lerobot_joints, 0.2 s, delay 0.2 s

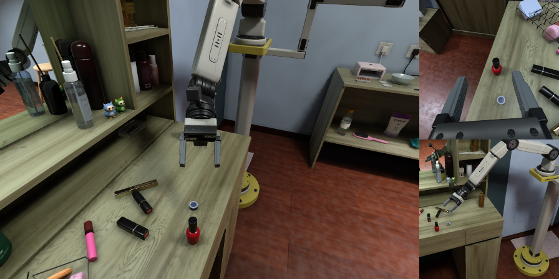R joints 1 70 72 137 29 29, 809 48 144, 83 31 -46, 35 -94 0, 60. Camera 1127 173 425, -79 -26 -56, -34 94 3
{"j1.pos": 1.3, "j2.pos": 69.8, "j3.pos": 71.7, "j4.pos": 136.8, "j5.pos": 29.1, "j6.pos": 29.0, "grip.pos": 88}

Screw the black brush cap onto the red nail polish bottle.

{"done": true}
